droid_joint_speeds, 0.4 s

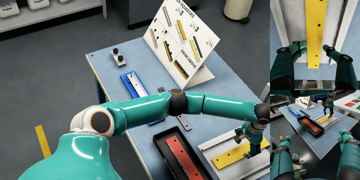R joints 30 31 -3 143 76 -82 80, 335 -46 242, 24 86 -45, 96 -26 2, 126, tips 0 -75 146, 12 74 147, -12 74 147. L joints 68 45 -39 56 -117 94 130, 596 337 48, 0 1 -100, -40 92 1, 42, tips 0 31 146, 12 -29 147, -12 -29 147. Torso joints 472. Base. Camera 141 -238 1120, 2 63 -77, 100 -3 1

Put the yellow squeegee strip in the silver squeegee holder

[0.00, 0.00, 0.00, 0.00, 0.00, 0.00, 0.00, 0.00, 0.000, 0.000, 0.000, 0.000, 0.000, 0.000, 0.000, 0.000, 0.000, -0.03, -0.02, -0.02, -0.02, -0.02, -0.07, -0.01, 0.67, 0.000, 0.000, 0.000, 0.000, 0.000, 0.000, 0.000, 0.000, 0.000, 0.000, 0.000, 0.000, 0.000]
